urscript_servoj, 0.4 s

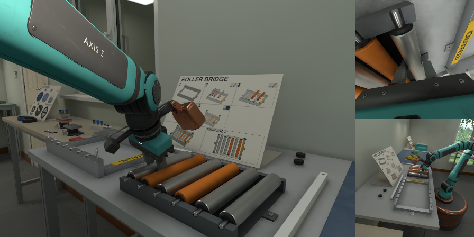R joints -8 -22 131 -1 45 31, 509 63 23, 44 5 -90, 32 92 21, 35. Camera 14 -207 248, 91 39 -16, 39 -92 -1
servoj([-0.1482, -0.3857, 2.2812, -0.0239, 0.7851, 0.5391])
rq_move(173)

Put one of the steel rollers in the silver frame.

servoj([-0.1537, -0.3840, 2.2760, -0.0274, 0.7897, 0.5464])
rq_move(254)
